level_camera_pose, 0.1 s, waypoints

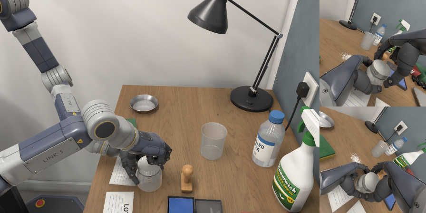R -32 576 510, -1 100 -1, 88 1 48, 71, tips 15 4 124, 24 90 126, 7 90 126, -10 40 61, -21 39 55. L -34 620 515, 54 42 -73, -80 0 -60, 64, tips 17 -7 125, 24 -87 126, 6 -84 125, -10 -43 56, -22 -41 51. Camera 654, 0 60 80, 100 0 0
R492644378499600499588501548071t500500500i500500500m500500500r500500500l500500500 L492655379554542427420500440064t500500500i500500500m500500500r500500500l500500500

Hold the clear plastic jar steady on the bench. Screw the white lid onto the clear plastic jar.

R492644377499600500563500578068t500501500i500498500m500498500r500500501l500501503 L491655379554542427420500440049t503459492i499516499m500523494r500501500l501501501
